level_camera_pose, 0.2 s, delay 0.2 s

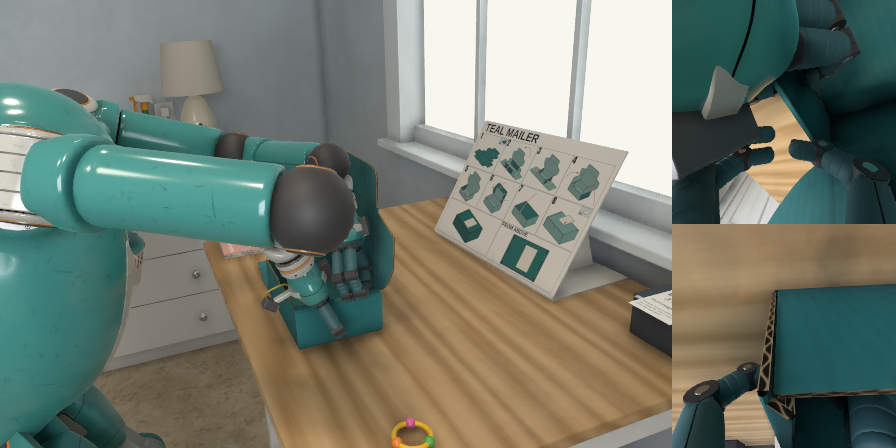R -33 509 842, 36 92 14, -33 -1 94, 4, tips 0 -11 128, 12 10 129, -12 10 128. L 14 441 830, 18 90 -39, 32 32 89, 13, tips 0 13 126, 12 -16 131, -12 -17 131. Base. Camera 524, -2 34 94, 100 7 0
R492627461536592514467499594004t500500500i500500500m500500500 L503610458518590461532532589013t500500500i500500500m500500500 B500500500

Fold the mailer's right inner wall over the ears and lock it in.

R492627461536592514467498594000t500512495i500487491m500486489 L503615458515590460532534588024t500512507i500499500
